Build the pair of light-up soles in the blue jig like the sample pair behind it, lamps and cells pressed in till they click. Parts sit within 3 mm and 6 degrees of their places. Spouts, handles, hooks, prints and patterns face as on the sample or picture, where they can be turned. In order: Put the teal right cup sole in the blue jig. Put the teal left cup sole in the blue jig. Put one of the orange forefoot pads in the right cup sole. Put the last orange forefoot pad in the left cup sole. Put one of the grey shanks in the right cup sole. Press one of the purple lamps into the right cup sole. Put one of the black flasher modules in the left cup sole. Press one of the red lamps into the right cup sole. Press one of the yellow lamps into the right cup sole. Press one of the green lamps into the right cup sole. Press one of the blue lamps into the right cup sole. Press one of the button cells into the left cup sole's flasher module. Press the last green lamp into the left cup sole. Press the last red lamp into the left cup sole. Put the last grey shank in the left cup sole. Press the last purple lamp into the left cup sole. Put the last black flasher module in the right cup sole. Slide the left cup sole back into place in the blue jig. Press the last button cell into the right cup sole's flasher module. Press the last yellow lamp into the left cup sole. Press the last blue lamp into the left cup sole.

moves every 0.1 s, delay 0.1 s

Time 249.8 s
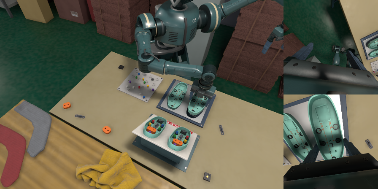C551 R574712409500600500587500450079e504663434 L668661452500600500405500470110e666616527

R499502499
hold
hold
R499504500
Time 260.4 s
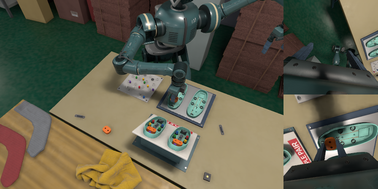C551 R542713416500600500550500587033e472671439 L668661452500600500405500470110e666616527

R500502500
hold
hold
hold
R499504500
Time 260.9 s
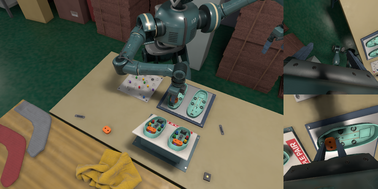C551 R542714416500600500550500587033e472671439 L668661453500600500405500470110e666616527

R499507500
R499510500
R499509500
R499508500
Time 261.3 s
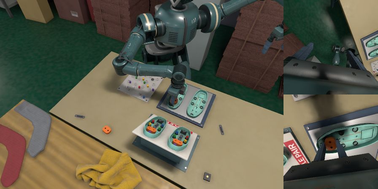C551 R542717416500600500550501587033e472672440 L668661453500600500405500470110e666616527

R500506500
R500504500
R500503500
hold
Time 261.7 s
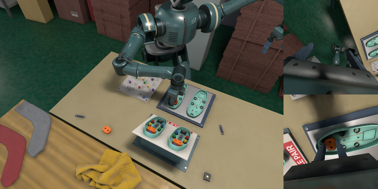C551 R542719416500600499550501587033e471674440 L668661453500600500405500470110e666616527

hold
R500500500500500500500
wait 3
R500500499500500500510
R500500500500500500507
R500500500
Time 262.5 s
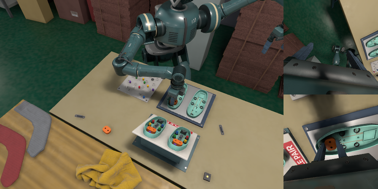C551 R542719416500600499550501587035e471674440 L668661453500600500405500470110e666616527

hold
R500497500
R500490500
R496480498
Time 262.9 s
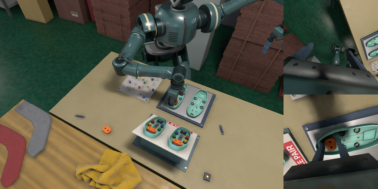C551 R542719416500600499550501587040e471673440 L668661452500600500405500470110e666616527

R485470492500501500500
R470468485500503500506
R455477478500503500500
R444488474500503500500
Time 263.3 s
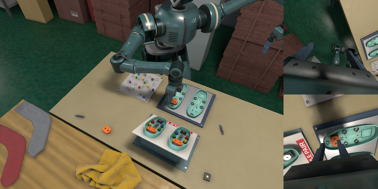C551 R536708413500600499551501586042e468669441 L668661453500600500405500470110e666616527

R440496472501503500500
R440499472500503500500
R440501472500503500500
R440501471500503500500
